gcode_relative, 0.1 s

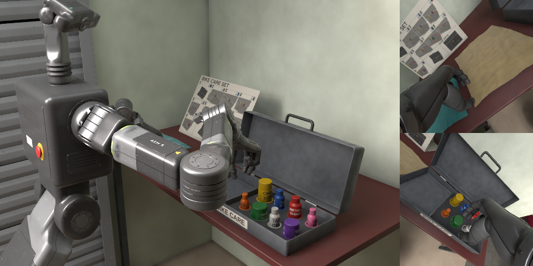R 394 -305 187, 0 0 -100, 99 10 0, 37, tips 15 21 124, 24 73 125, 6 73 125, -10 40 66, -22 39 59. L 430 266 57, 0 0 -100, -99 15 0, 37, tips 15 -21 125, 23 -72 125, 6 -73 125, -10 -40 66, -22 -39 60. Base. Camera -392 -1177 736, 56 76 -34, 80 -60 -2

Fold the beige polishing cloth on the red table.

T1 G91 G1 X2.9 Y22.3 Z-3.8 A0.0 B-0.1 C1.0 S37.3
T2 G91 G1 X-0.1 Y0.1 Z-2.3 A0.0 B0.0 C0.0 S37.5
